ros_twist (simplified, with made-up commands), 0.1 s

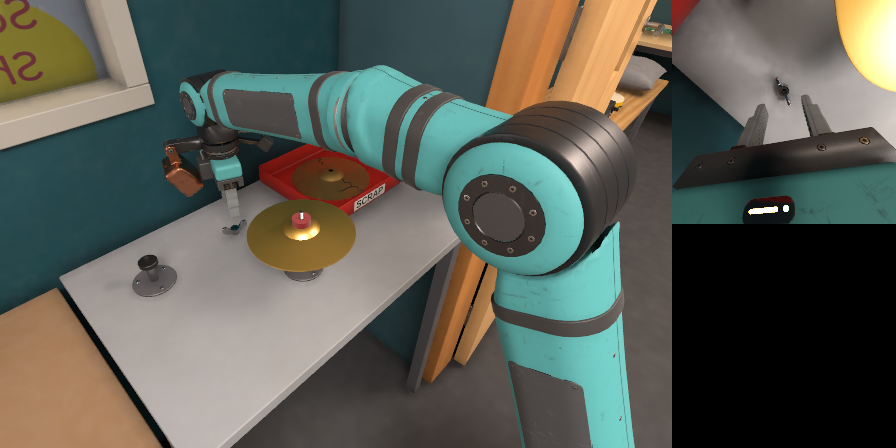R 815 -264 78, 0 0 -100, -78 62 0, 47. Camera 329 241 587, 33 -69 -64, -89 -45 2

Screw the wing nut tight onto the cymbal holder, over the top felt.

twist: {linear: {x: -0.001, y: 0.000, z: -0.017}, angular: {x: 0.00, y: 0.00, z: 0.00}}
gripper: {position: 0.047}
